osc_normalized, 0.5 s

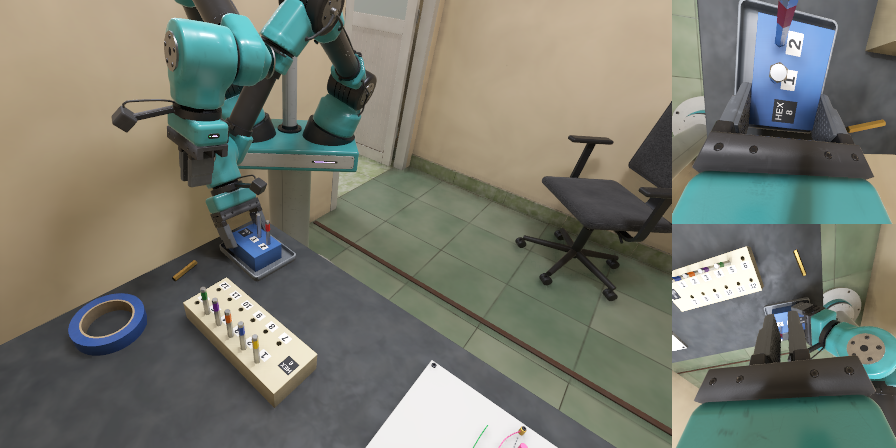R 724 -135 236, 7 -15 -99, -75 -65 4, 13. L 631 -79 38, 42 36 -84, 66 -75 1, 70. Camera 1277 34 542, -80 11 -59, 8 99 7

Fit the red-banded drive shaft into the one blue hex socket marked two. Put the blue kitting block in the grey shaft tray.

[0.000, 0.000, 0.000, 0.000, 0.000, 0.000, 0.72, 0.000, -0.002, -0.017, -0.002, -0.005, -0.001, -0.72]
